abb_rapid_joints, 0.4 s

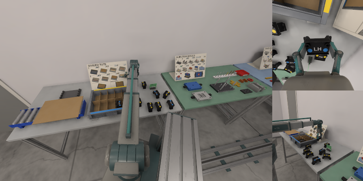R joints 72 94 124 121 0 -93 -117, 262 -672 113, 0 -1 -100, 70 -72 1, 69. Torso joints 656. Base. Camera -19 93 799, 23 -67 -70, -95 -32 0
MoveAbsJ [72.5,93.7,123.7,120.9,-0.2,-93.2,-116.7], vmax, fine, tool0;
g_MoveTo 68.9;
Set_torso [656.0];
Set_base [0.0,0.0,0.0];

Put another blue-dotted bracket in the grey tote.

MoveAbsJ [69.0,95.5,101.3,98.6,-0.2,-95.4,-110.7], vmax, fine, tool0;
g_MoveTo 58.0;
